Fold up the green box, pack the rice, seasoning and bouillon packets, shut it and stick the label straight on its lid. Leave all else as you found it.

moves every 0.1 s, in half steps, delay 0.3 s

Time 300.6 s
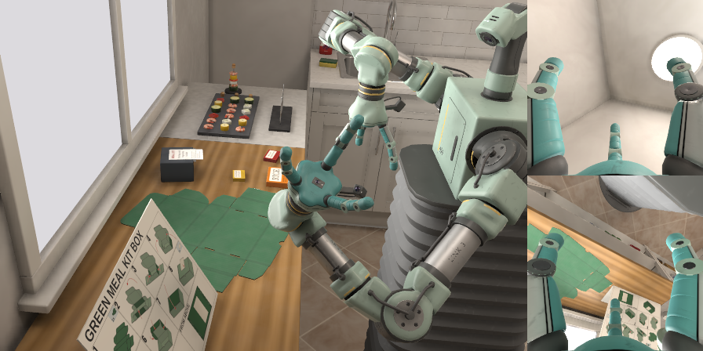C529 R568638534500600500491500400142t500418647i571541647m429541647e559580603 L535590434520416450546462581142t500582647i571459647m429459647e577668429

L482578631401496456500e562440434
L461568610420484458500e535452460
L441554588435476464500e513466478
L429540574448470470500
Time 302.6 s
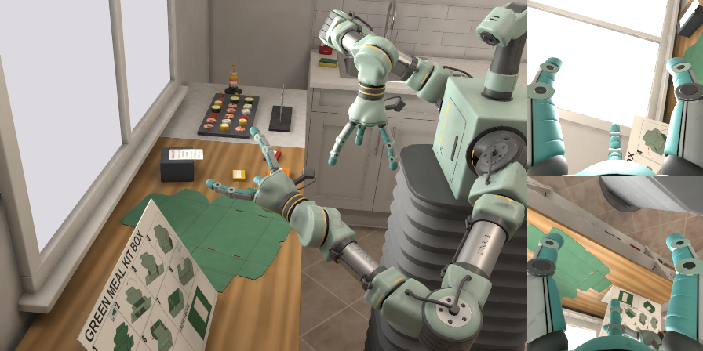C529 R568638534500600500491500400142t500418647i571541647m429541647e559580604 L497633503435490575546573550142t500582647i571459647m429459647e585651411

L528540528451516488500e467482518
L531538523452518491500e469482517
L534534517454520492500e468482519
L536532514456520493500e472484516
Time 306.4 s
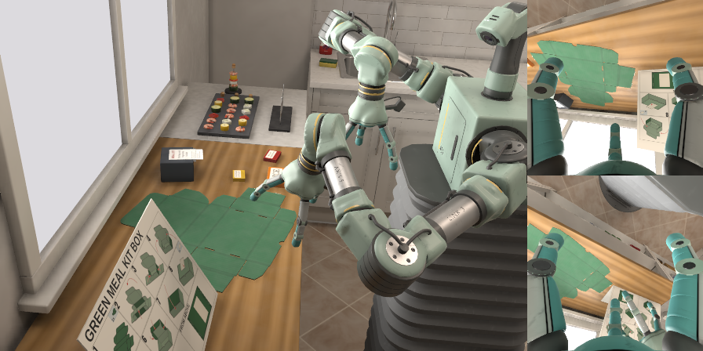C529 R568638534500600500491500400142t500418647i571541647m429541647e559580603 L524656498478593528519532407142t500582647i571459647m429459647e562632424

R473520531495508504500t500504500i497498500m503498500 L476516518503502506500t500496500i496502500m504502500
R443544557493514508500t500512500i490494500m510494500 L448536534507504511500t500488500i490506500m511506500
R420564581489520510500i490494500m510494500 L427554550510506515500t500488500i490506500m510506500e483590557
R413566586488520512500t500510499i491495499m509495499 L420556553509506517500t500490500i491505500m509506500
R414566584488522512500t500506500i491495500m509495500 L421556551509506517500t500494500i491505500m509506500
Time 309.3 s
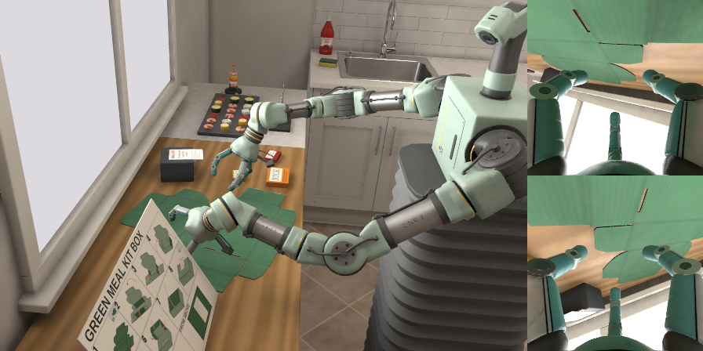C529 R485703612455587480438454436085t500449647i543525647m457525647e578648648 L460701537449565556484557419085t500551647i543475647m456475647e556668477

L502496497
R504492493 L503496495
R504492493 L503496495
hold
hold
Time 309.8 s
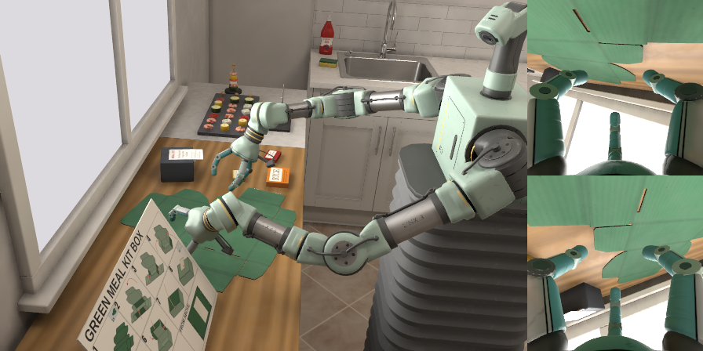C529 R485703612455587480438454436085t500449647i543525647m457525647e578648648 L460701537449565556484557419085t500551647i543475647m456475647e556668477

R497518498 L497520498
R489540498 L491540499
R491554499 L490554501
R496548500 L496548500
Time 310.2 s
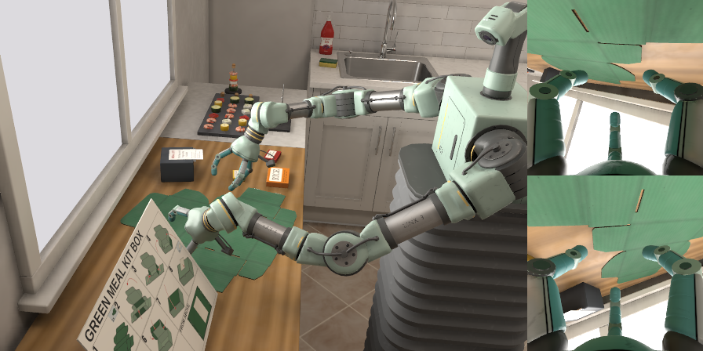C529 R485702611455587480438454436085t500449647i543525647m457525647e578648648 L460701537449565556484557419085t500551647i543475647m456475647e556668477

R500528500 L501530498
R504512498
Lt500503500
hold
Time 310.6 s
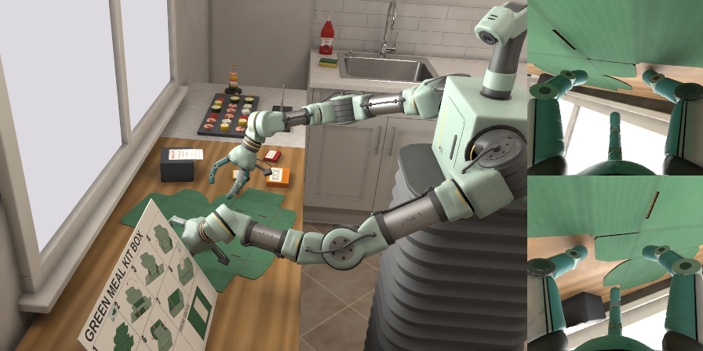C529 R483711612455587480438454436084t500450647i543525647m457525647e577651645 L458710537449565556483557419084t500549647i543475647m456475647e555667481

Rt500497500 Lt500504500
Rt500496500 Lt500505500
R504500486 L514502508t500506500
R506496478 L522498513t500507500
R512496472498494499500t500496501 L538498511499498495500
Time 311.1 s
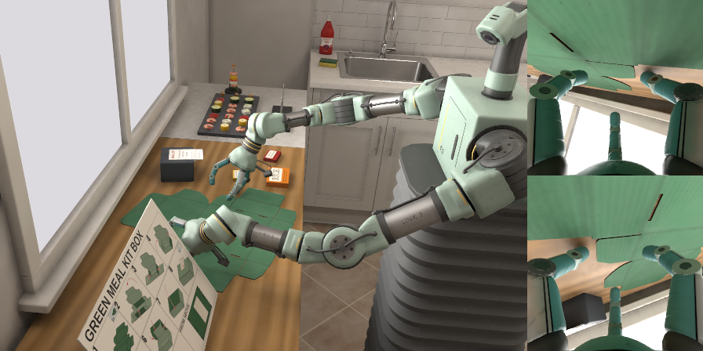C529 R483711612455587481438454436083t500452646i543525647m457525647e577652644 L458710537448565556483556419083t500547646i543475647m456475647e555667481

R521496475498488499500t500496501 L549500499496498491500
R529498478499478497500 L563502488492496486500
R537498480499472497500 L572502480491496481500t500504501
R540498479499466497500 L581502476490496478500
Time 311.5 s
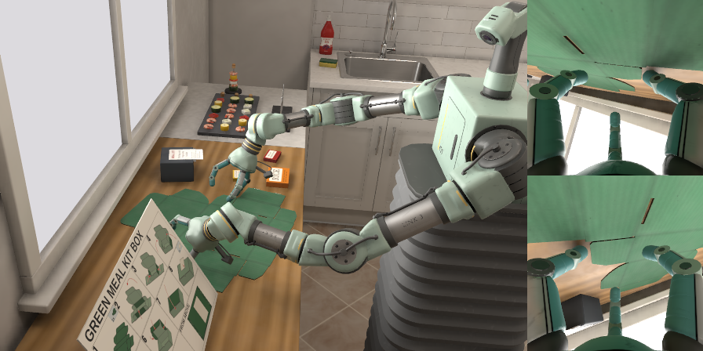C529 R484711609456587480439454435085t500450647i543525647m457525647e577652644 L461710539449566555484556418085t500551646i543475647m456475647e557669480

R543498479498464496500 L584504471489498475500
R543500474498462496500t500498500 L586504467490500473500
R542500467498464496500 L583504461491500472500
R542500460499466495500t500499500 L580504454494502471500
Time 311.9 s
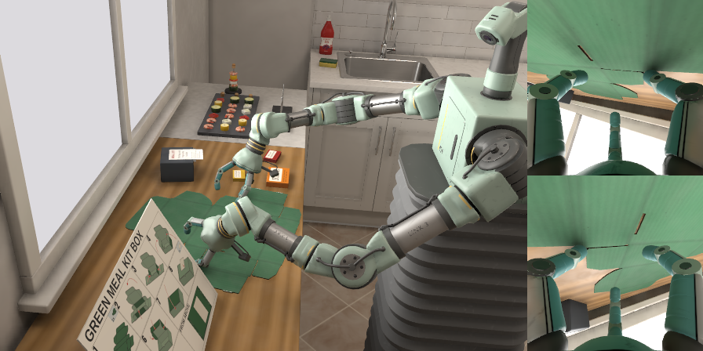C529 R489711605461588473450455426085t500449647i543525647m457525647e578652646 L473710536454574550491552415085t500551647i543475647m456475647e561674474

R543500451499468495500 L575504447494502471500
R540500440498468496500 L567504437496504472500
R535498432498472496500 L559504430496506475500t500504500
R532498426498476496500t500500499 L548504426498506476500
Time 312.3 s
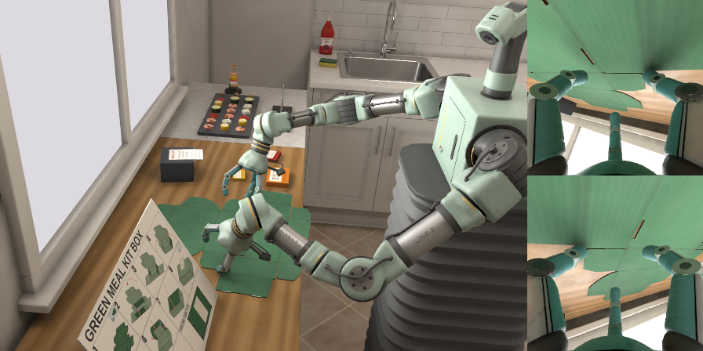C529 R496711600470589465466455417085t500448647i543525647m457525647e580653647 L486710529466582546498548412085t500550647i543475647m456475647e564676466

R525498426498480496500 L537504424499508478500
R519498435497486498500t500501500 L525502434500506484500
R512498451498490499500 L517502447500506488500
R508498470 L509502468t500506500
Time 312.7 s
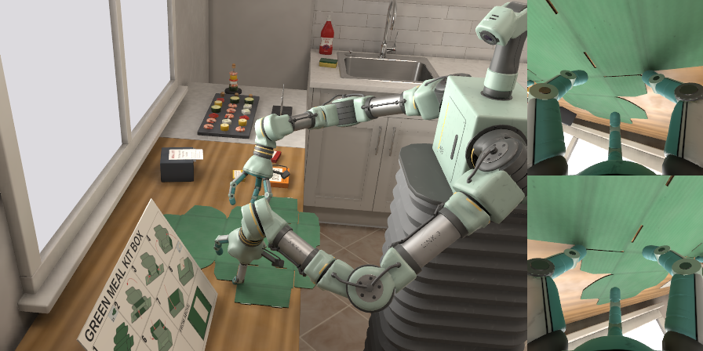C529 R502711589478589460479455413086t500448646i543525647m457525647e578653645 L496711518480587545502546411084t500549647i543475647m456475647e566675456

R504498486t500501500
hold
Rt500501500
Lt500507501
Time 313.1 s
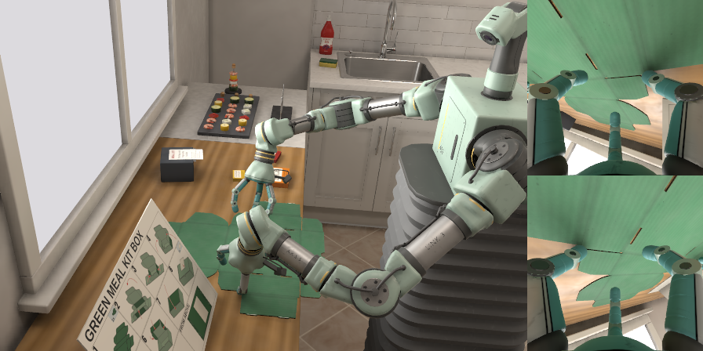C529 R504711581481589458484455412085t500449646i543525647m457525647e576654642 L498711510487588545502546411084t500549646i543475647m456475647e566672450

B499500500
B492496501
Rt500501501 Lt500507500 B480489502
Lt500508500 B470484502
B470484502
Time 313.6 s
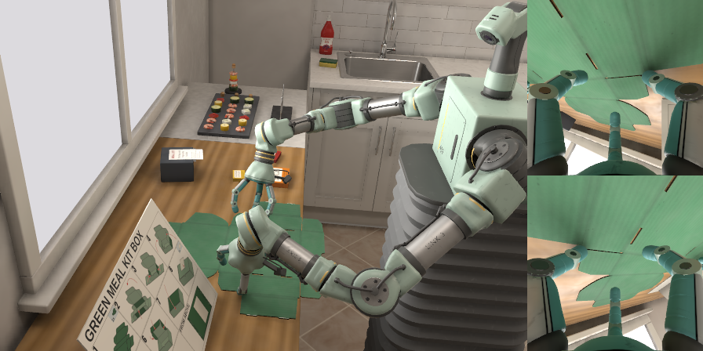C529 R504711581481589458484455412085t500449646i543525647m457525647e576654641 L498711510487588545502546411084t500549647i543475647m456475647e566672450

Rt500497500 B481490501
hold
Lt500501500
Lt500496500
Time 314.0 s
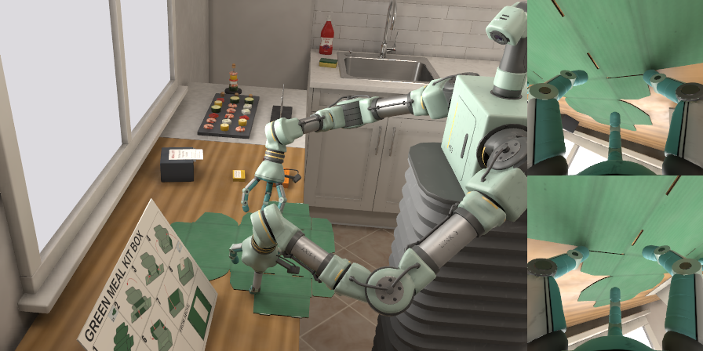C529 R514711584481589458484455412083t500451647i543525647m457525647e586654646 L508710513487589544502545411086t500553647i543475647m456475647e577672453

Lt500496500
Rt500499500
R513496505
Lt500504501
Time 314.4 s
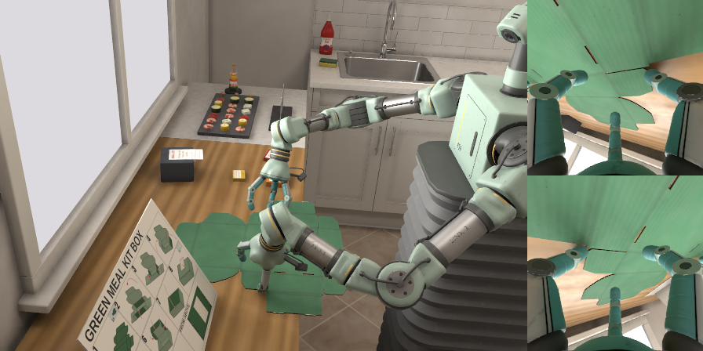C529 R515711584482589457484455412084t500450647i543525647m457525647e586654645 L509711514487589545503545411085t500551646i543475647m456475647e578671455

Lt500504501
Lt500504501
hold
hold
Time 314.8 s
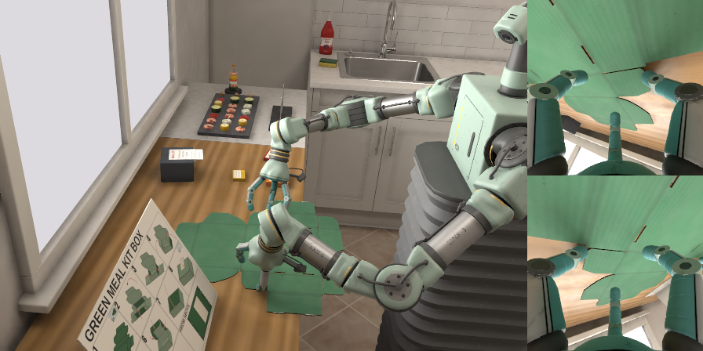C529 R515711585481589458484455412084t500450647i543525647m457525647e587654646 L510711514487589544503545411084t500549646i543475647m456475647e578672454

R499496502497494498500 L505478507496506500500t500505500
R496494507492488493500 L510462518488514500500
R494492510489482491500 L526462531481524501500t500503500
R494490510489480491500 L541482540476532502500t500499500
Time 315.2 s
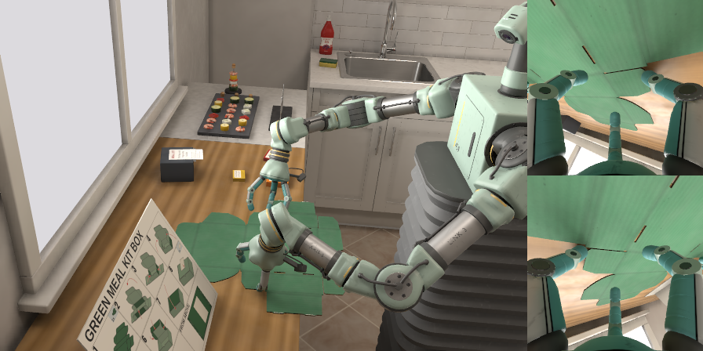C529 R515711585481589457484455412085t500450647i543525647m457525647e587654646 L510711514487589545503545411084t500549647i543475647m456475647e578672454

R497490510491480492500 L554500546472536500500t500497500
R497490510491482492500 L556506547471538502500
R499492506494488494500 L556506547469538501500
R501496503 L553506547471538502500
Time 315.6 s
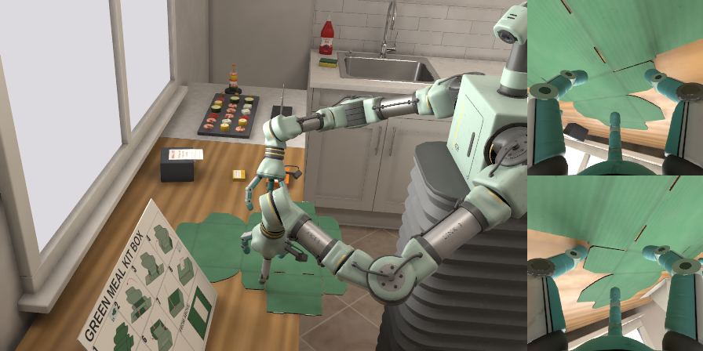C529 R514710586489587452490451414085t500450647i543525647m457525647e585654644 L513707518492592537492537407086t500553647i543475647m456475647e575668456

R503496499498498499500 L555508548470538499500
L555508548472538500500
L556508547470538499500
R503498499 L553510545472534500500
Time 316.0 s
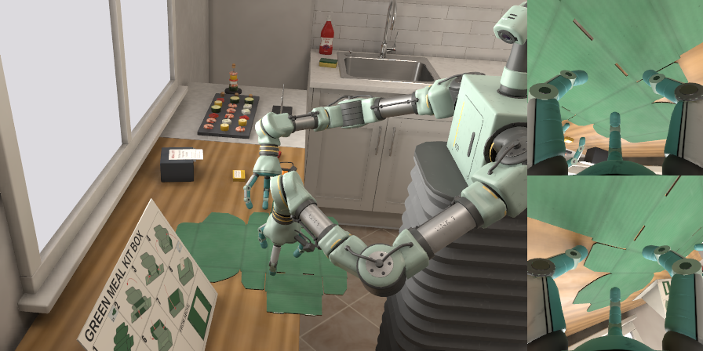C529 R514709587497585447495447415085t500450647i543525647m457525647e583653641 L523708525497598521470520407085t500551647i543475647m456475647e571666462

L537532531481524501500e499514550
L521552515490512501500e518538533
L511546502498504511500
L506522497501500519500
